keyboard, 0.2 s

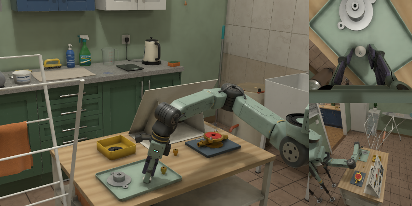R -7 647 1122, -26 97 2, 11 0 99, 43. Base. Camera 681, 1 31 95, 100 -3 0

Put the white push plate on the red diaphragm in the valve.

> f5
